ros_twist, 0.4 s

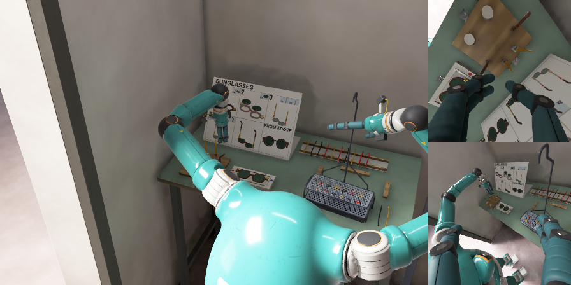R 335 -29 483, 23 78 -58, 78 -51 -37, 126, tips 0 -75 146, 12 74 147, -12 74 147. L 463 566 143, 8 6 -99, 64 76 10, 19, tips 0 19 146, 12 -17 147, -12 -17 147. Base. Camera -856 -442 1312, 64 50 -58, 60 -80 -3

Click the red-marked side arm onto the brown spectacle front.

right_twist: {linear: {x: 0.000, y: 0.000, z: 0.000}, angular: {x: 0.00, y: 0.00, z: 0.00}}
right_gripper: {position: 0.126}
right_thumb: {thumb_x: 0.000, thumb_y: 0.000, thumb_z: 0.000}
right_index: {index_x: 0.000, index_y: 0.000, index_z: 0.000}
right_middle: {middle_x: 0.000, middle_y: 0.000, middle_z: 0.000}
left_twist: {linear: {x: 0.012, y: 0.055, z: -0.082}, angular: {x: -0.21, y: 0.27, z: 0.27}}
left_gripper: {position: 0.019}
left_thumb: {thumb_x: 0.000, thumb_y: 0.000, thumb_z: 0.000}
left_index: {index_x: 0.000, index_y: 0.000, index_z: 0.000}
left_middle: {middle_x: 0.000, middle_y: 0.000, middle_z: 0.000}
cmd_vel: {linear: {x: 0.000, y: 0.000}, angular: {z: 0.000}}
